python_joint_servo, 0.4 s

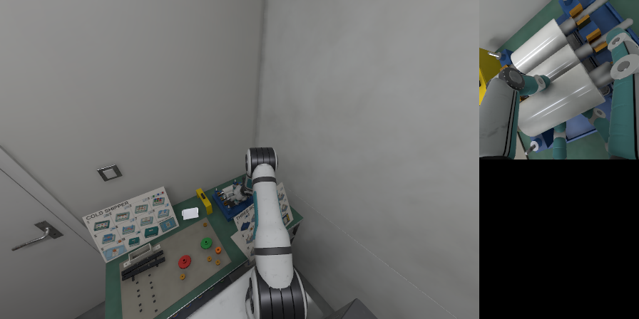R joints 31 57 98 109 20 44, 661 -261 143, 59 3 -81, -81 0 -59, 49, tips 0 -32 146, 89 -29 145, 20 26 146, -18 27 146, -89 -29 145. Torso joints 872. Base. Camera 17 136 1033, 67 -44 -60, -55 -83 0
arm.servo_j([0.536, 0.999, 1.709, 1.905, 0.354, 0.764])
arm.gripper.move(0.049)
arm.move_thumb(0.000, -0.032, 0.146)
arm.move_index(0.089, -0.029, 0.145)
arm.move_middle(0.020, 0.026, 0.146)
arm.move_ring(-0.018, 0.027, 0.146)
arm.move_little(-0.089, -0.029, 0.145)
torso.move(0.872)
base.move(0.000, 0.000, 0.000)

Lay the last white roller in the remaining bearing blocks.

arm.servo_j([0.536, 1.015, 1.702, 1.907, 0.357, 0.774])
arm.gripper.move(0.033)
arm.move_thumb(-0.001, -0.006, 0.132)
arm.move_middle(0.015, 0.007, 0.137)
arm.move_ring(-0.012, 0.005, 0.136)
arm.move_little(-0.090, -0.029, 0.145)
